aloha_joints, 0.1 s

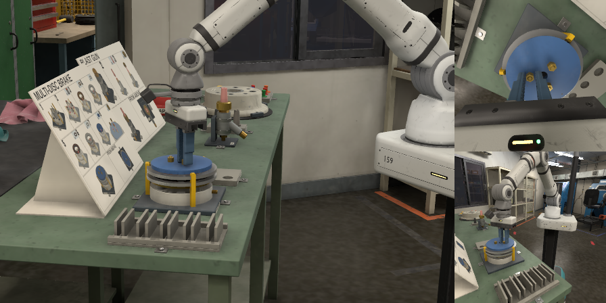R joints 17 44 85 0 50 167, 652 -185 107, 1 -1 -100, -7 -100 1, 20. Torso joints 585. Base. Camera 1468 1197 545, -54 -80 -25, -83 55 2
[0.302, 0.776, 1.477, -0.005, 0.880, 2.910, 0.18, 0.585, 0.000, 0.000, 0.000]

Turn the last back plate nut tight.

[0.303, 0.776, 1.477, -0.002, 0.879, 2.690, 0.25, 0.585, 0.000, 0.000, 0.000]
